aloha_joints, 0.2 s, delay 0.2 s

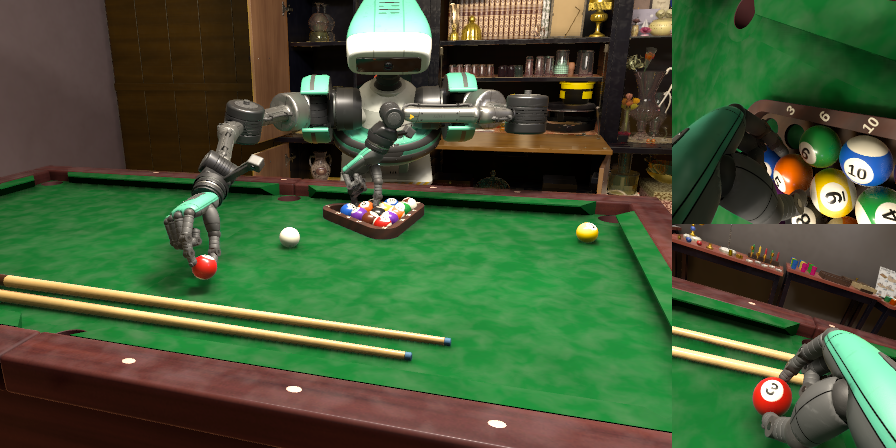R joints 120 34 -107 44 64 -21 68, 913 -336 54, 49 20 -85, 82 -43 38, 21, tips 15 21 124, 15 71 125, 6 43 67, -10 40 59, -21 40 54. L joints 121 26 -89 108 100 -67 -47, 487 -59 38, 30 8 -95, 53 82 24, 24, tips 16 -19 124, 15 -73 126, 6 -45 63, -10 -43 56, -22 -41 51. Torso joints 21. Base. Camera 1824 -43 396, -95 -6 -29, -6 100 -2
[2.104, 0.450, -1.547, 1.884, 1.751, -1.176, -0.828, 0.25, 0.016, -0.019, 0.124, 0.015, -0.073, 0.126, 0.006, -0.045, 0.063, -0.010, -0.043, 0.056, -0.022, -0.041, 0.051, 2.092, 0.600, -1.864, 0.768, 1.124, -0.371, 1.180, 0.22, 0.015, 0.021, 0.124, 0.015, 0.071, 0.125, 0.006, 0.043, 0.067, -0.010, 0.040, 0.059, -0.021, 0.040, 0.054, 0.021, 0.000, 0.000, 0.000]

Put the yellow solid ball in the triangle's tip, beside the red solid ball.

[2.147, 0.474, -1.526, 1.892, 1.798, -1.198, -0.820, 0.35, 0.016, -0.012, 0.124, 0.015, -0.081, 0.126, 0.006, -0.044, 0.067, -0.010, -0.042, 0.059, -0.022, -0.040, 0.053, 2.209, 0.843, -1.865, 1.140, 1.409, -0.363, 0.796, 0.07, 0.016, 0.035, 0.121, 0.017, 0.057, 0.122, 0.006, 0.044, 0.063, -0.010, 0.041, 0.058, -0.021, 0.041, 0.053, 0.022, 0.000, 0.000, 0.000]
